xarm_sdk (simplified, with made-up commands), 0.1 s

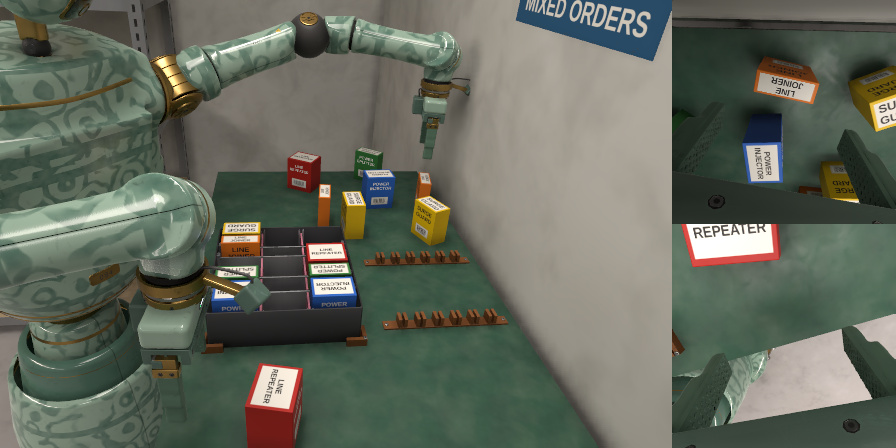R 548 -133 125, -1 0 -100, 59 -81 0, 92. L 487 648 168, -1 -1 -100, 48 -88 0, 94. Base. Camera 892 -378 558, -46 74 -49, 83 55 5
right.set_servo_cartesian([548.1, -133.3, 125.3, -179.7, 0.5, 35.9])
right.set_gripper_position(710)
left.set_servo_cartesian([487.5, 648.1, 167.9, 180.0, 1.0, 28.7])
left.set_gripper_position(726)
base.move(0.0, 0.0, 0.0)

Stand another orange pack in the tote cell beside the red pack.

right.set_servo_cartesian([590.1, -91.4, 124.0, -180.1, -0.1, 31.1])
right.set_gripper_position(722)
left.set_servo_cartesian([491.8, 653.7, 134.9, 180.0, 0.5, 29.2])
base.move(0.0, 0.1, 0.0)
